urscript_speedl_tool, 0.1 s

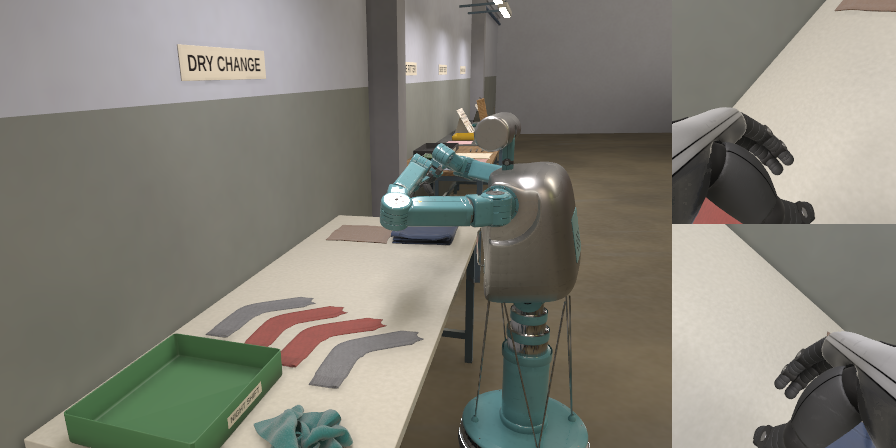R 325 496 2030, 12 99 -7, -88 13 46, 42, tips 15 18 124, 21 75 125, 4 75 126. L 212 497 1813, 13 99 -6, 88 -14 -46, 42, tips 15 -18 124, 21 -75 125, 4 -75 126. Base. Camera 1539, -1 26 96, 100 5 0

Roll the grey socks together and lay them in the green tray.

speedl(in_tool([0.000, 0.000, 0.000, 0.00, 0.00, 0.00]), a=5) # right
rq_move(143) # right
set_thumb([0.000, 0.000, 0.000]) # right
set_index([0.000, 0.000, 0.000]) # right
set_middle([0.000, 0.000, 0.000]) # right
speedl(in_tool([0.000, 0.000, 0.000, 0.00, 0.00, 0.00]), a=5) # left
rq_move(143) # left
set_thumb([0.000, 0.000, 0.000]) # left
set_index([0.000, 0.000, 0.000]) # left
set_middle([0.000, 0.000, 0.000]) # left
set_base([0.002, 0.321, -0.07])
